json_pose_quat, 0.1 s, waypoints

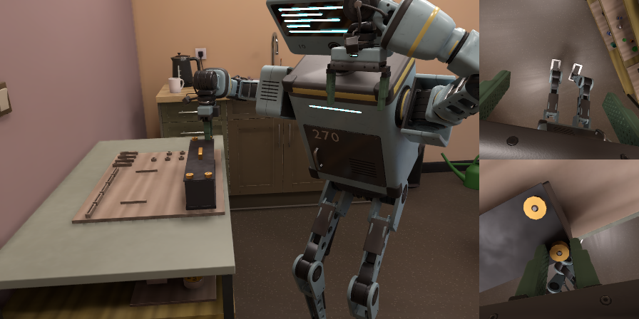R 231 -476 125, 0 0 -100, -86 -51 0, 27. L 401 161 353, 0 0 -100, 0 -100 0, 110. Base. Camera 1254 519 546, -72 -60 -34, -63 78 -3
{"right": {"position": [0.231, -0.476, 0.125], "rotation": [0.002, -0.868, 0.497, -0.001], "gripper": 0.027}, "left": {"position": [0.401, 0.161, 0.353], "rotation": [0.001, 1.000, 0.000, 0.000], "gripper": 0.110}, "base": [0.000, 0.000, 0.000]}

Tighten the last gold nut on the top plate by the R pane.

{"right": {"position": [0.231, -0.476, 0.126], "rotation": [0.002, -0.928, 0.373, -0.001]}, "left": {"position": [0.401, 0.161, 0.354], "rotation": [0.001, 1.000, 0.000, -0.001]}}
